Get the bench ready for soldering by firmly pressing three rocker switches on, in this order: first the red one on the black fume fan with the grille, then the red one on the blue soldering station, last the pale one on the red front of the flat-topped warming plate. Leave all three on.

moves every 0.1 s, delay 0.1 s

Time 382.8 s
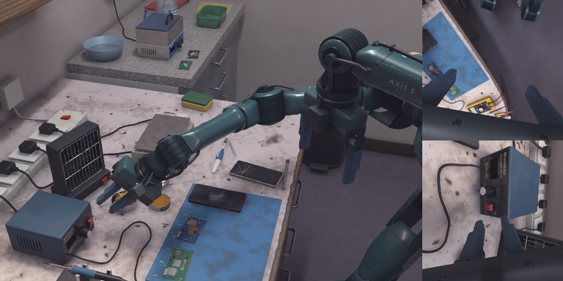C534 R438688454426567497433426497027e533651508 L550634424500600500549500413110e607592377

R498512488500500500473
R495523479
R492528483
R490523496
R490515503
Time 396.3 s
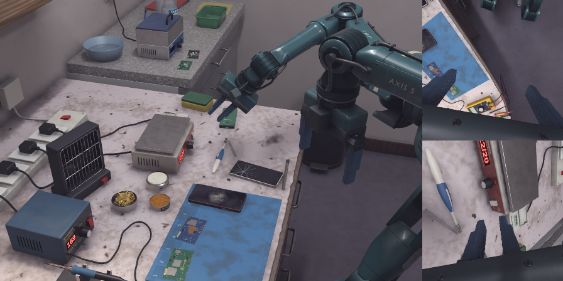C534 R503679544442580513422440517031e596621579 L550634423500600500549500413110e607591377

R520466495498500495540
R520466495499500495540
R520467495499500495540e509500501
R518470496499500495540
R515475496498500496540
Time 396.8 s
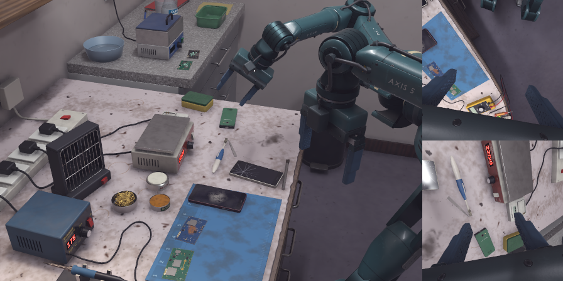C534 R513661542449585511417448518076e602620580 L550634424500600500549500413110e607591377

R509485498499500497534
hold
hold
hold
hold
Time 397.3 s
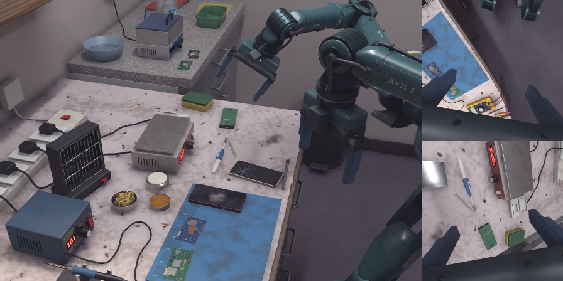C534 R516658541451587511415450519110e602620580 L550634424500600500549500413110e607591377

hold
hold
hold
hold
hold
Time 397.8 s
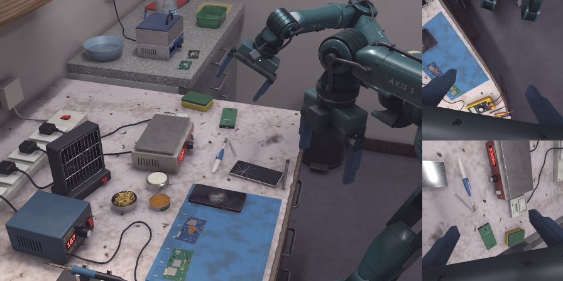C534 R516658541451587511415450519110e602620580 L550634424500600500549500413110e607591377

hold
hold
hold
hold
hold
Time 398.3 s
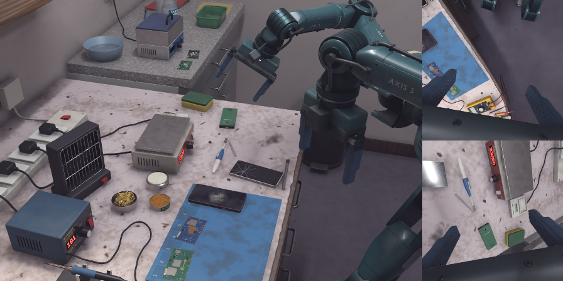C534 R516658541451587511415450519110e602620580 L550634424500600500549500413110e607591377

hold
hold
hold
hold
hold
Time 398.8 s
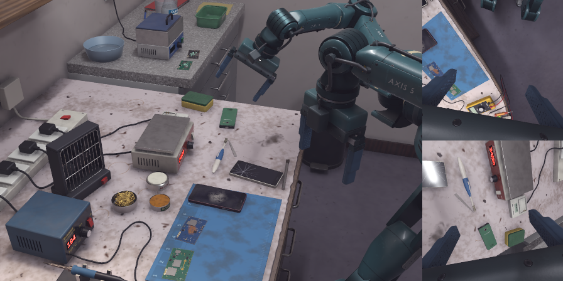C534 R516658541451587511415450519110e602620580 L550634424500600500549500413110e607591377

hold
hold
hold
hold
hold
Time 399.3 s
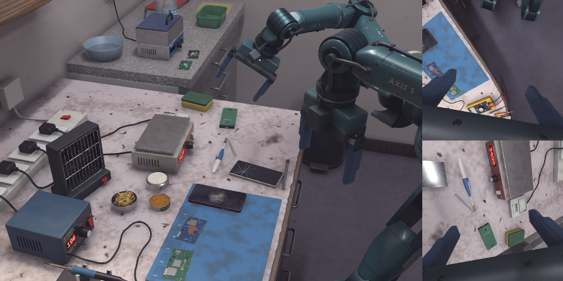C534 R516658541451587511415450519110e602620580 L550634424500600500549500413110e607591377

done
